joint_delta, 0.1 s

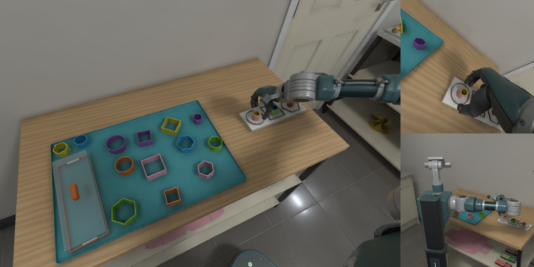R joints 84 93 -97 119 48 -59 68, 450 -426 914, 1 0 -100, 88 -47 1, 53, tips 15 13 124, 23 80 125, 7 81 126, -10 41 65, -22 39 59. Torso joints 682. Base. Camera 289 151 1493, 36 -47 -80, -77 -64 3

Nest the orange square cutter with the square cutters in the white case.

R493434496541456430606501t499500500i500500500m500499500r500500501l500500500 T505
